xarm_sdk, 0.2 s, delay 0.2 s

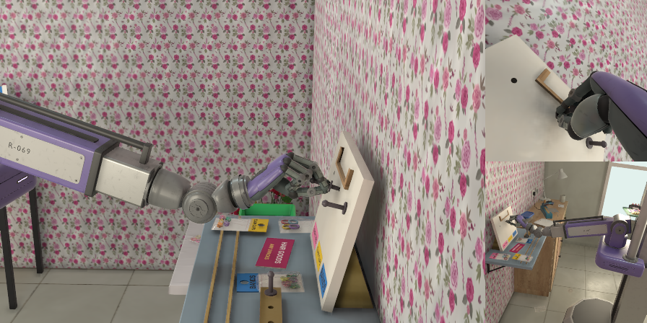R 807 46 168, 95 2 -32, 32 5 95, 0, tips 14 42 120, 23 53 120, 5 50 120, -8 29 66, -17 31 59. Base. Camera 905 -1092 552, -20 94 -28, 98 21 0
arm.set_servo_cartesian([807.3, 45.8, 168.5, 108.5, 2.5, 91.9])
arm.set_gripper_position(0)
arm.move_thumb(14.1, 42.0, 120.4)
arm.move_index(23.1, 52.6, 120.4)
arm.move_middle(5.4, 50.1, 120.3)
arm.move_ring(-8.1, 29.1, 66.1)
arm.move_little(-17.1, 30.8, 58.7)
base.move(0.0, 0.0, 0.0)

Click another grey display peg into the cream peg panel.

arm.set_servo_cartesian([809.4, 38.7, 167.7, 107.6, 0.1, 99.9])
arm.move_thumb(15.4, 45.4, 119.4)
arm.move_index(22.7, 51.7, 120.1)
arm.move_middle(5.5, 51.0, 120.9)
arm.move_ring(-7.9, 29.3, 64.9)
arm.move_little(-16.2, 30.9, 59.5)
base.move(0.1, 0.0, 0.0)
